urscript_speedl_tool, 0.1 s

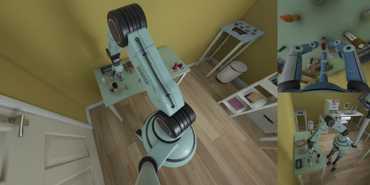R -171 675 531, 0 100 0, -69 0 73, 32, tips 0 -24 147, 21 12 147, -21 12 147. Base. Camera 744, 0 88 47, 100 0 0

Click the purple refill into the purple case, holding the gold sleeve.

speedl(in_tool([0.002, -0.004, 0.055, 0.00, 0.00, 0.00]), a=5)
rq_move(198)
set_thumb([0.000, 0.000, 0.000])
set_index([0.000, 0.000, 0.000])
set_middle([0.000, 0.000, 0.000])
set_base([0.000, 0.000, 0.00])
